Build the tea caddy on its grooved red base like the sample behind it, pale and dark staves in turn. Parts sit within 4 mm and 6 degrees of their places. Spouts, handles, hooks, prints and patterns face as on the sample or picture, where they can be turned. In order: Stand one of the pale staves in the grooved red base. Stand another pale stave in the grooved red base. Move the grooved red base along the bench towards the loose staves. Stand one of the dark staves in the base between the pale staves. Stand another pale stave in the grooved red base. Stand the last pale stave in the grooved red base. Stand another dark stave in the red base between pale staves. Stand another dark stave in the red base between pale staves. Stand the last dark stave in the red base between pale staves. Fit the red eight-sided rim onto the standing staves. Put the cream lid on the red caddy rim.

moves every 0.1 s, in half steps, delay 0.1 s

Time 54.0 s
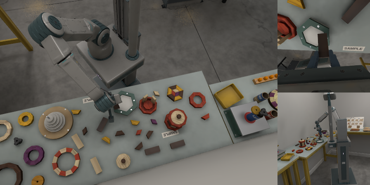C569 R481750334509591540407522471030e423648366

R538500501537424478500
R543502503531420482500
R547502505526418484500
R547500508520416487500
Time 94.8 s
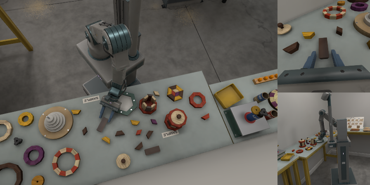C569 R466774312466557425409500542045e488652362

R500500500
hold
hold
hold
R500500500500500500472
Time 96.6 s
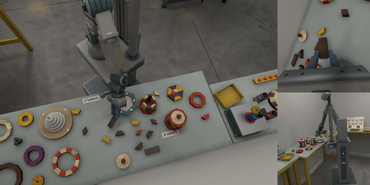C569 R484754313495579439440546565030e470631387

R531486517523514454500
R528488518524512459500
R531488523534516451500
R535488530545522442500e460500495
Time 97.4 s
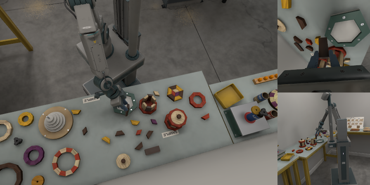C569 R499748325549585480499524597030e455629390

R556506561539518465500
R562512554517508484500
R554514537505502495500
R537512516
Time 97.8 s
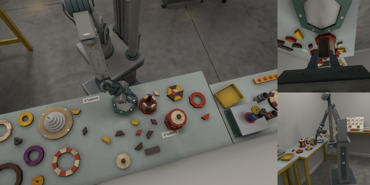C569 R510750337564576492512500599030e454631385

R518508503
hold
R502500501
hold
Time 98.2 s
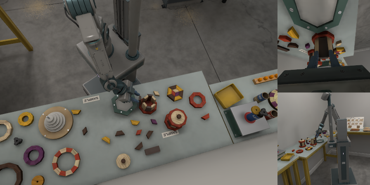C569 R514751338565576492512500599030e455631383

hold
R504502499
R509504498
R516510496501500502500
R518514496
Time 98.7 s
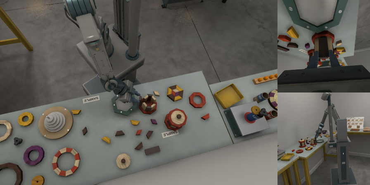C569 R515752337565576492512500599030e456632382

R517518498500500506500
R511522499500500508500
R506526500500500506500
R502526501501500504500
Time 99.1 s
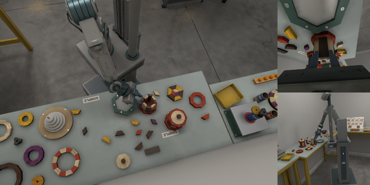C569 R518756337561579493512499599030e458634379

R500522500
R500520500
hold
hold
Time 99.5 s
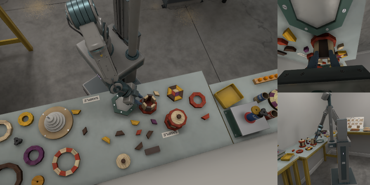C569 R519758337562578493512500599030e457635376

hold
hold
R502512501
R499504502
R499502502
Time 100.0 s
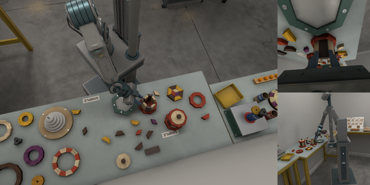C569 R519758337561579493512500599030e457635376

R499502502
hold
hold
R500500500500500500500
hold
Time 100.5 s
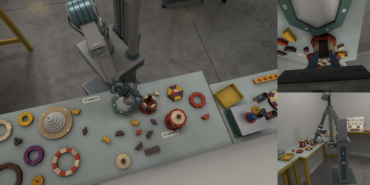C569 R519758337560579493512500599030e458635376

hold
hold
R500500500500500500515
hold
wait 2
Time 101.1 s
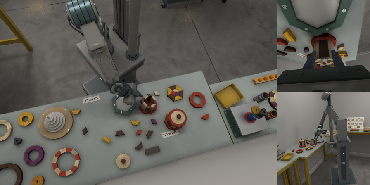C569 R519758337560580493512500599045e458635376

R498498499
R488488499502500501500
R479478492501506502500
R479470470498522499500
R487468449497540497500
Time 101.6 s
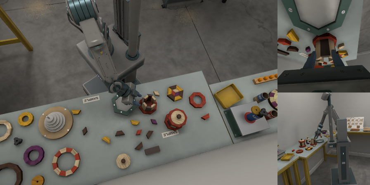C569 R516755335559580491516499599045e458633379

R493478440499554498500
R502490447501560498500e517496513
R504500455503566497500e532498511
R503502457507568496500e546498513
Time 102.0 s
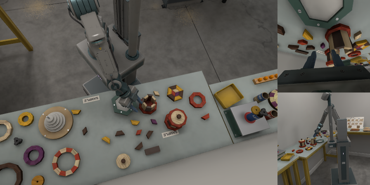C569 R515751324553579469552499585045e459631383

R504502455514574493500e555502511
R505504452519578493500
R505506452523580490500
R505506450528578489500
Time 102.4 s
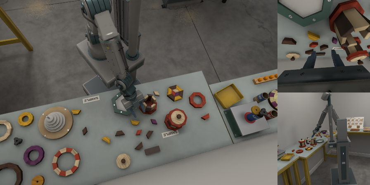C569 R516753314535582454588489546045e469632385

R503508449535576487500
R503508449540574484500
R504510447543570480500
R506510448548566478500
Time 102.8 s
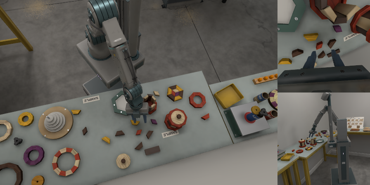C569 R517754304519590462596475489045e476636380

R506510448550562474500
R506510448552558470500
R508512448555554467500
R508512446556550463500
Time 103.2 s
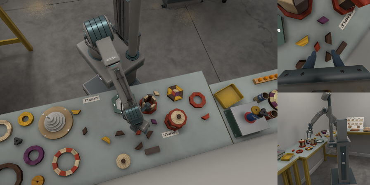C569 R519756293525596487575472440045e471645364

R509512444557546459500
R511512445556542453500
R512514441553538448500
R513516437550532447500
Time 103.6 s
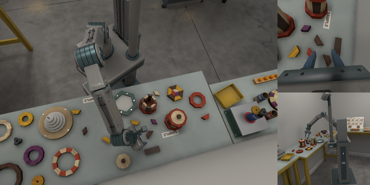C569 R521759279558580514539488409045e459667342

R519518437538524452500
R524522442527516462500
R523524461515508477500
R516524479505502489500
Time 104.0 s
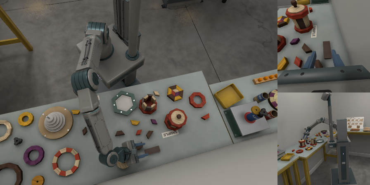C569 R525763268578559520525500403045e454686332

R510512494
hold
hold
R504508501
R508516502
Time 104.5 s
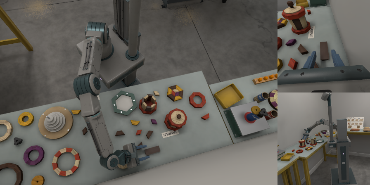C569 R527765267580556521525500403045e455693330

R510530503499500502500
R508538502
R504534501
R501524502
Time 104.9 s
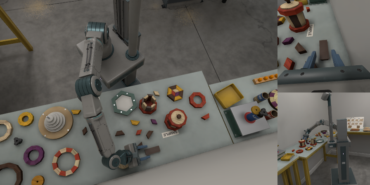C569 R528771267579557521525500403045e456697329

R499510502
hold
hold
hold
R500500500500498500472
